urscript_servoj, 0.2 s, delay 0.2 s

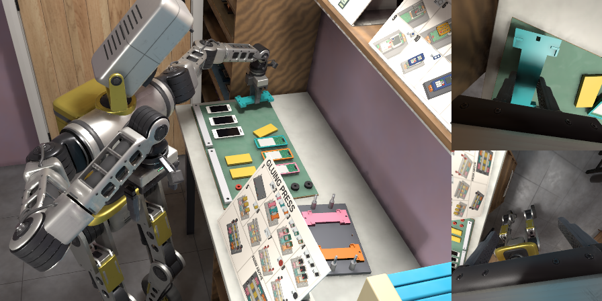R joints 107 41 -64 117 -59 115 -94, 307 -149 419, 0 0 -100, 0 -100 0, 110. L joints 113 119 -124 45 -88 72 -13, 1 760 65, 0 1 -100, 85 -52 -1, 37. Torso joints 465. Base. Camera 835 -665 1211, -42 62 -66, 80 60 5
servoj([1.8695, 0.7162, -1.1199, 2.0446, -1.0288, 2.0091, -1.6362]) # right
rq_move(0) # right
servoj([1.9646, 2.0770, -2.1608, 0.7771, -1.5384, 1.2628, -0.2262]) # left
rq_move(169) # left
set_torso([0.465])
set_base([0.000, 0.000, 0.0000])

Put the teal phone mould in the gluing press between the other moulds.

servoj([1.8679, 0.7170, -1.1203, 2.0465, -1.0303, 2.0076, -1.6364]) # right
servoj([1.7567, 2.1236, -1.9231, 1.2271, -1.6034, 1.3549, 0.1465]) # left
rq_move(187) # left
set_base([0.000, 0.000, -0.0004])
